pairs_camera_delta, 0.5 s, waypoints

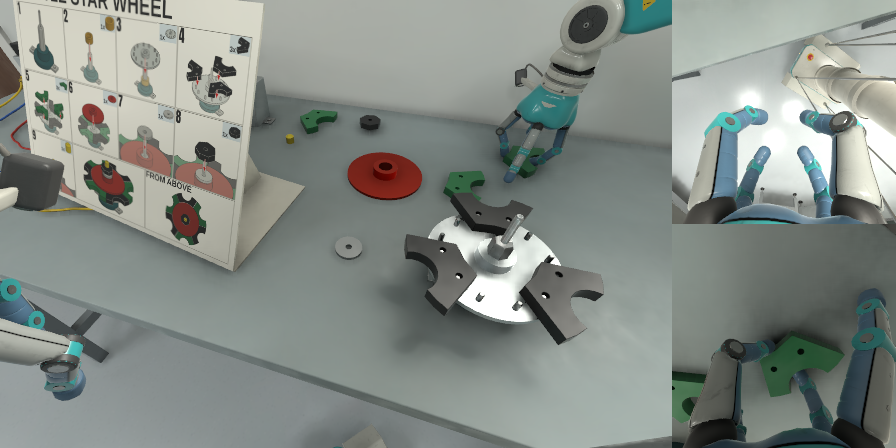R 340 -127 553, -4 66 75, 82 45 -35, 31, tips 0 -23 122, 90 0 113, 0 22 122, -88 0 115. L -199 105 178, 0 68 73, 97 -18 17, 50, tips 0 31 123, 32 0 123, 0 -32 123, -31 0 123. Base. Head -29 47. Camera 330, 0 -68 -73

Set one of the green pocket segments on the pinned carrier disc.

R: position x=+0 y=-8 z=-7 grip=-14 thumb thumb_x=+0 thumb_y=+8 thumb_z=-3 index index_x=-11 index_y=+0 index_z=+7 middle middle_x=+0 middle_y=-11 middle_z=-4 ring ring_x=+8 ring_y=+0 ring_z=+4 | L: grip=+1 thumb thumb_x=+0 thumb_y=+0 thumb_z=+0 index index_x=+0 index_y=+0 index_z=+0 middle middle_x=+0 middle_y=+1 middle_z=+0 ring ring_x=+0 ring_y=+0 ring_z=+0 | base forward=+0 left=+0 turn_left=+0.0
